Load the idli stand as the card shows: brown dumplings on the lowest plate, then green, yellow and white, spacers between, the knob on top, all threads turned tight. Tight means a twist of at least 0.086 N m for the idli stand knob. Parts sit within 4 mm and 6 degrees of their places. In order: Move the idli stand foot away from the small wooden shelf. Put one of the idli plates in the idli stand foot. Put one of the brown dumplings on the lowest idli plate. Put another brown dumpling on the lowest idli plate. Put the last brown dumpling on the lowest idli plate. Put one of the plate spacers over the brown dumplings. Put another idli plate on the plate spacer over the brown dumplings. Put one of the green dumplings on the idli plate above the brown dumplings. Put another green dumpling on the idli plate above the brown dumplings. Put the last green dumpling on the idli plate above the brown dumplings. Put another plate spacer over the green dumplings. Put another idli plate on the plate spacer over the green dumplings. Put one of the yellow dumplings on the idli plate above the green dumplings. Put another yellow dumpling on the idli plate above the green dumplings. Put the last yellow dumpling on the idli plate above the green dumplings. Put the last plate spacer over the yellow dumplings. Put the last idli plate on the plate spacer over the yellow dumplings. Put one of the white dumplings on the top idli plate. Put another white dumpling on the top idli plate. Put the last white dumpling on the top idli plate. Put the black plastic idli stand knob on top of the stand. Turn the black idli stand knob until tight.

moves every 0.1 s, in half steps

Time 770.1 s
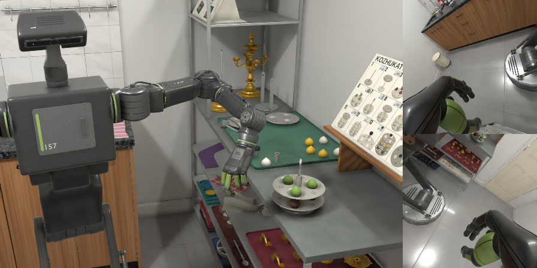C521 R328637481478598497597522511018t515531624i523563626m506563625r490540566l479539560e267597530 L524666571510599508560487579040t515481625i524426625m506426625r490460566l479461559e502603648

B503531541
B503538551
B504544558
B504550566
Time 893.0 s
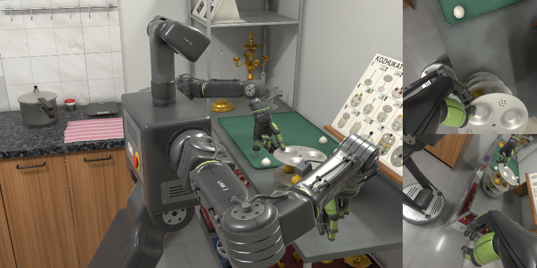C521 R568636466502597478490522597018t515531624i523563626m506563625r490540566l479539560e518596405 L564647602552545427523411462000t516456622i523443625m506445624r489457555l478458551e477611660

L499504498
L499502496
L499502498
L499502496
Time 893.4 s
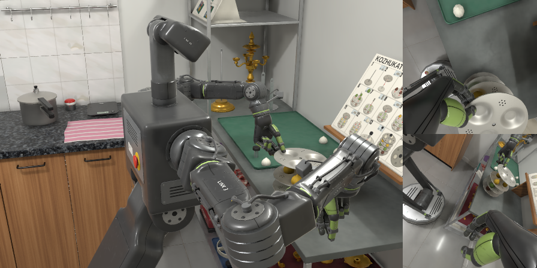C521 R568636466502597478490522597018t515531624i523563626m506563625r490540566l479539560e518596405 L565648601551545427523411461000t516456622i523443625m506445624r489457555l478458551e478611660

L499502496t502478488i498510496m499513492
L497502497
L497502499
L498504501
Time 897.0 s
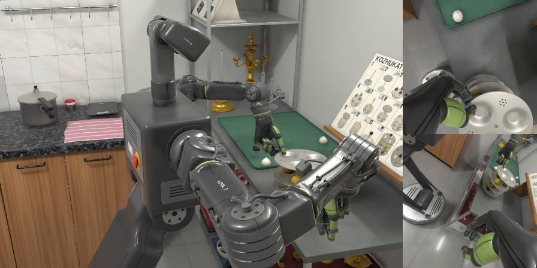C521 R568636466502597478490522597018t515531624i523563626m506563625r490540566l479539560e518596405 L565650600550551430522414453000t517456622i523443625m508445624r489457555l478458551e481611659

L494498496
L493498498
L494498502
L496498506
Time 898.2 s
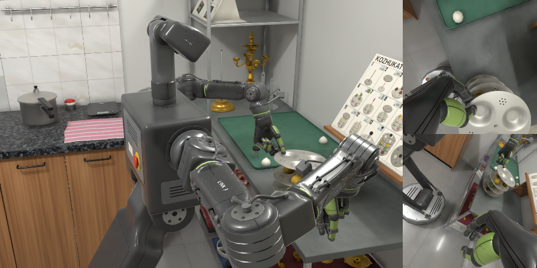C521 R568637466502597478490522597018t515531624i523563626m506563625r490540566l479539560e518596405 L564650601550551430522414453000t518456622i523443625m509445624r489457555l478458551e480610660

L499498496e504502499
L500496496
L499500496
L497500499
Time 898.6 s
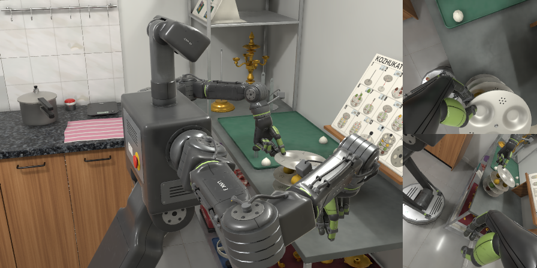C521 R568636466502597478490522597018t515531624i523563626m506563625r490540566l479539560e518597405 L564650600550551430522414453000t518456622i523443625m509445624r489457555l478458551e481610659

L497504503
L497504503
hold
hold
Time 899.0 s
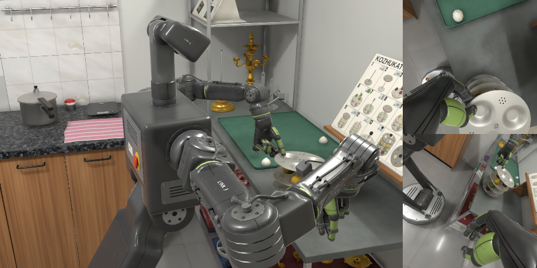C521 R568636466502597478490522597018t515531624i523563626m506563625r490540566l479539560e518597405 L564651600550551430522414453000t518456622i523443625m509445624r489457555l478458551e480611660

L497496503503502492500
L497496503506502487500
L496504501505502490500
L498514501t500483492i499507497m497511494
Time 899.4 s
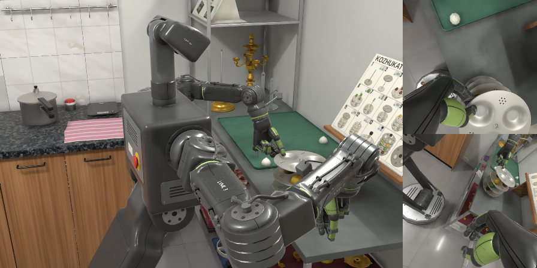C521 R568636466502597478490522597018t515531624i523563626m506563625r490540566l479539560e518597405 L564651601552550431517415450000t518456622i523443625m509445624r489457555l478458551e479611660

L498512501t500494497i500502499m499504498
L498504501500500500500t500501500i500499500m500499500
Lt500503500i500497500m501497500
L496498500t500505500i500495500m501494500
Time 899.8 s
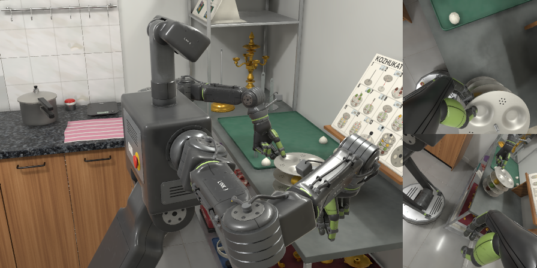C521 R568636466502597478490522597018t515531624i523563626m506563625r490540566l479539560e518597405 L565653601552550431516415450002t518458622i523440625m509443624r489457555l478458551e479612660

Lt498510501i500494500m500492501r500502504l500502504
Lt498509502i500496500m499495501l500501503
Lt498507502i500499500m498497501r500502507l501502506
Li500501500m498499501
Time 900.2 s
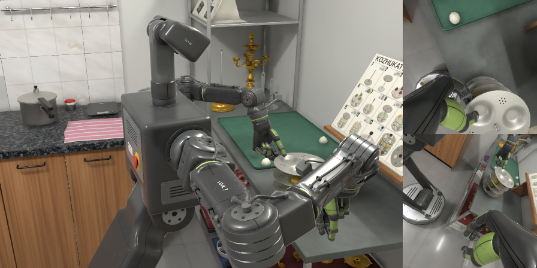C521 R568636466502597478490522597018t515531624i523563626m506563625r490540566l479539560e518597405 L564653601552550431516415450016t516468624i523436625m508437625r490459560l478460554e478612660

Lt499502500r500500502l500500503
Lt499501500r500500502l500500502
Lr500500502
hold
L497498503r500500502l501500501
L488496513
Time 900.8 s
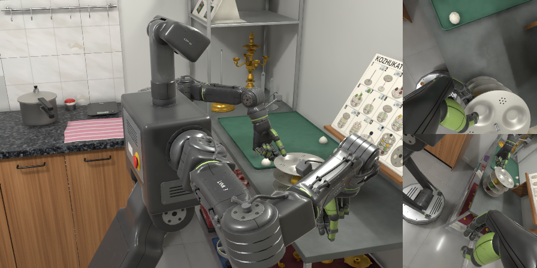C521 R568636466502597478490522597018t515531624i523563626m506563625r490540566l479539560e518597405 L564653601552550431516415450018t515470624i523437625m507436625r490459565l478460558e478612660

L477494524
L467490532r500501501
L463486538t500506500i500494500m500494500l500501501
L463476549503502501500t500515500i500485500m500485500
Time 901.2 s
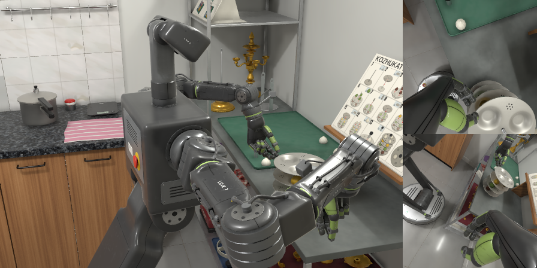C521 R568636466502597478490522597018t515531624i523563626m506563625r490540566l479539560e518597405 L560652606552550431516415450018t515470624i523437625m507436625r490460566l479460559e470610662

L468472562507502502500
L485486579516504507500
L502506589525506510500
L511518594530506512500
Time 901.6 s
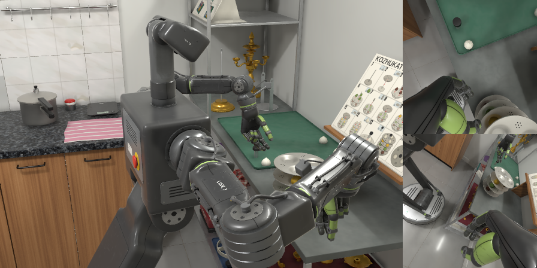C521 R567636466503597478490522597018t515531624i523563626m506563625r490540566l479539560e518597405 L555649623548560436518422441048t515484624i524422625m507422625r490460566l478461560e465608663

L513520594530506512500
L513520594530506512500e521492498
L511520594530506512500e523490498
L511520594530506512500
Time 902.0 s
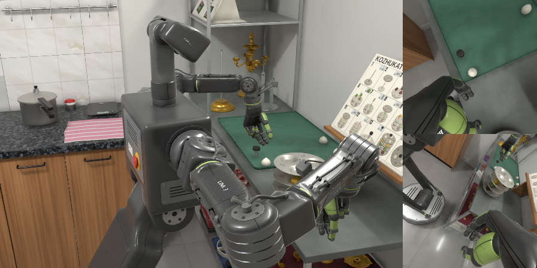C521 R568636466502597478490522597018t515531624i523563626m506563625r490540566l479539560e518597405 L558655644539577449521438424048t515485624i524422625m507421625r490460566l478461560e469606662

L511522594530506512500
L511522594532506511500
L513522594531504509500
L513522594531504509500
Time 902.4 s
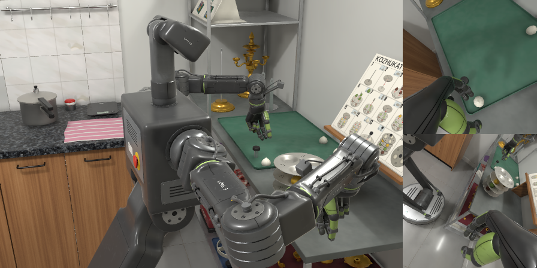C521 R568636466503597478490522597018t515531624i523563626m506563625r490540566l479539560e518596405 L560660665530589465522458412048t515485624i524422625m507421625r490460566l478461560e474607661

L512522592532506511500
L511522588530506510500e531500492
L509520580527506509500
L509512561522504507500
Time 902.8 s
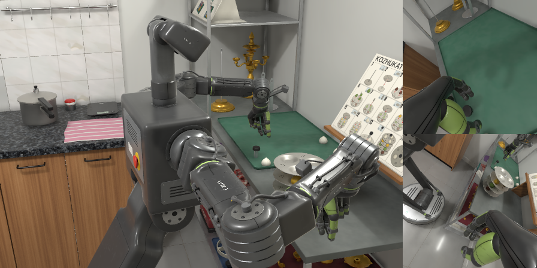C521 R568636466503597478490522597018t515531624i523563626m506563625r490540566l479539560e518597405 L562665685521596483520479404048t515485624i524422625m507421625r490460566l478461560e480607660

L506508538515502505500
L501504519
hold
L498498501
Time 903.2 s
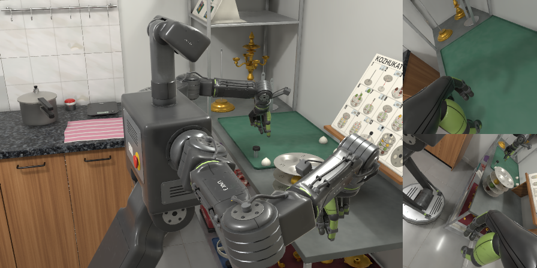C521 R568636466503597478490522597018t515531624i523563626m506563625r490540566l479539560e517597405 L563666690518598489520486403048t515485624i524422625m507421625r490460566l478461560e483608659

L498498501502500499500
hold
L499498498
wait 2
L499498498
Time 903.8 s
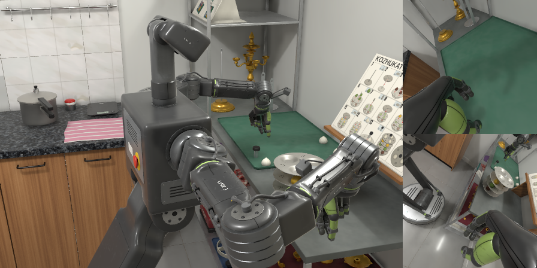C521 R568636466502597478490522597018t515531624i523563626m506563625r490540566l479539560e518597405 L563667690519598490520486403048t515485624i524422625m507421625r490460566l478461560e483608659

hold
L499498498
hold
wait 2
B500503498
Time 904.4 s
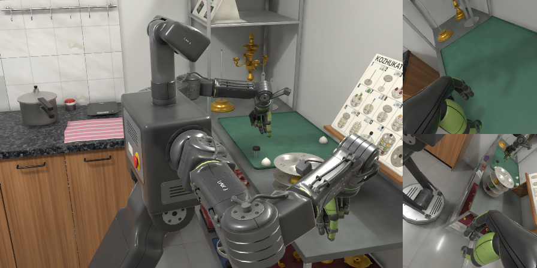C521 R568636466502597478490522597018t515531624i523563626m506563625r490540566l479539560e518597405 L564667690519598490520486403048t515485624i524422625m507421625r490460566l478461560e483608659

B501510491
B503521480
B505532470
B507542461
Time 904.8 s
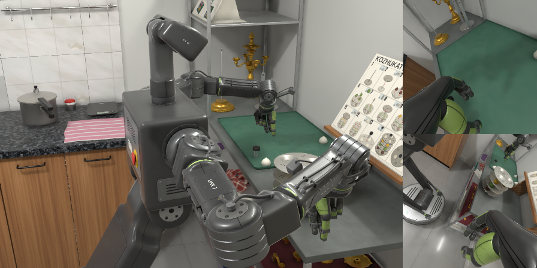C521 R562637468501598478496522597018t515531624i523563626m506563625r490540566l479539560e509597411 L570666692518598489515487402048t515485624i524422625m507421625r490460566l478461560e488608666

B508550454
B510556448
B510559444
B511560443
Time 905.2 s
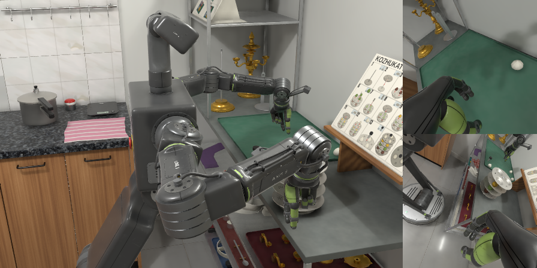C521 R548636479498597478510522597018t515531624i523563626m506563625r490540566l479539560e487597429 L589667699516598486500486401048t515485624i524422625m507421625r490460566l478461560e504608684

B511560443
B510558446
B509553451
B508546457
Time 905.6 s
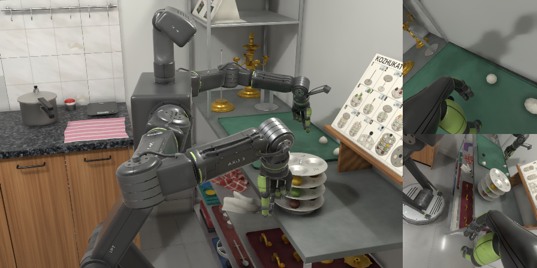C521 R535636492494597478526522594018t515531624i523563626m506563625r490540566l479539560e466597452 L611667702514598484484486402048t515485624i524422625m507421625r490460566l478461560e525608701

B506537465
B504527474
B502516485
hold
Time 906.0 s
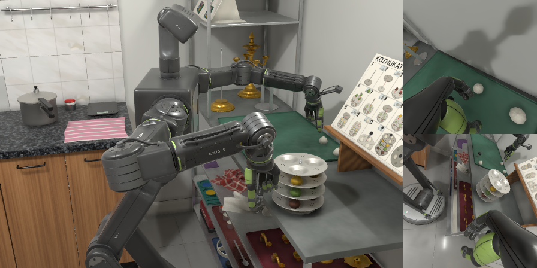C521 R529636499493597479533523592018t515531624i523563626m506563625r490540566l479539560e457596465 L623667702512598483476486404048t515485624i524422625m507421625r490460566l478461560e536608708

hold
hold
hold
hold
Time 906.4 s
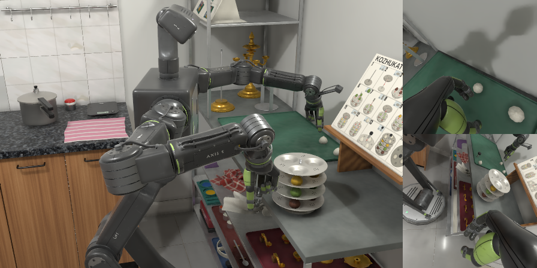C521 R529637498493598479533522592018t515531624i523563626m506563625r490540566l479539560e457597465 L622666701512598483476487404048t515485624i524422625m507421625r490460566l478461560e536608708

hold
hold
hold
hold
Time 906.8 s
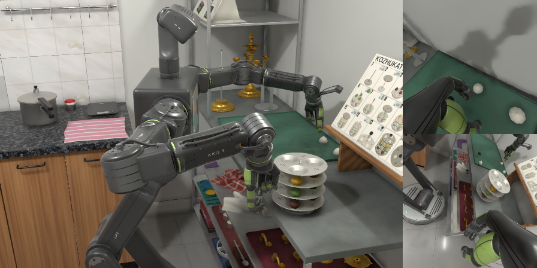C521 R529636499493597479533522592018t515531624i523563626m506563625r490540566l479539560e457597465 L622667702512598483476486404048t515485624i524422625m507421625r490460566l478461560e536608709

L504502509504502499500
L509508524506506500500
L518514542511510500500
L524518555515512499500
